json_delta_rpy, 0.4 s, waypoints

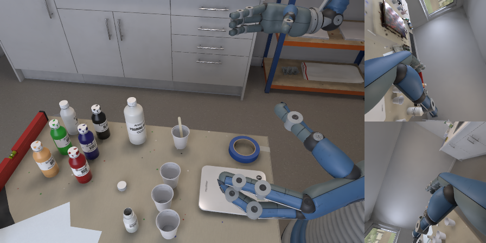R 608 -315 409, 55 83 11, 83 -54 -12, 154, tips 26 -17 196, 37 167 199, 7 168 200, -22 168 194. L 645 211 405, 83 -55 10, -55 -77 32, 154, tips 26 17 196, 37 -167 199, 7 -168 200, -22 -169 194. Camera 748 563 808, 9 -70 -71, -99 -13 0

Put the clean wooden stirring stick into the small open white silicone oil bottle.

{"right": {"position": {"x": 0.5, "y": -0.4, "z": 0.1}, "grip": 0.73, "index": {"index_x": -10.0, "index_y": 0.1, "index_z": -1.1}, "middle": {"middle_x": 3.1, "middle_y": -95.8, "middle_z": -66.1}, "ring": {"ring_x": 2.9, "ring_y": -101.0, "ring_z": -63.7}}, "left": {"position": {"x": 0.3, "y": -0.3, "z": 0.0}}}
